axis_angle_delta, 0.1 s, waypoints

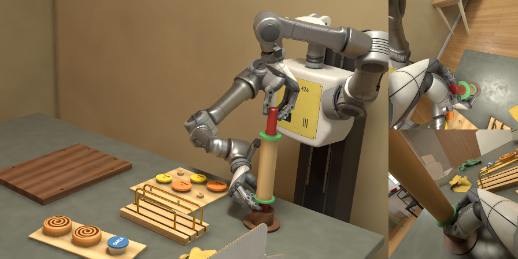R 621 338 62, -13 87 -47, 99 14 -3, 14, tips 15 27 134, 17 66 135, 7 49 68, -11 47 60. L 615 342 349, 32 -12 -94, 89 -32 34, 24, tips 15 -30 134, 25 -71 136, 6 -70 135, -11 -65 132. Base. Camera 1722 1374 822, -59 -73 -34, -79 61 5

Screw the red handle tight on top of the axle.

right position: -0.1 0.0 0.0; rotation: -0.31 0.63 0.72 0.6; gripper: 0.0; thumb: 0.0 1.5 -0.4; index: 0.2 -1.4 -0.4; middle: 0.0 0.0 0.0; ring: 0.0 0.0 0.0
left position: -0.1 0.0 0.0; rotation: 0.41 -0.66 0.63 0.7; gripper: 1.0; thumb: 0.0 -0.2 0.0; index: 0.0 0.1 0.0; middle: 0.0 0.1 0.0; ring: 0.0 0.0 0.0
base: 0.0 0.0 0.0
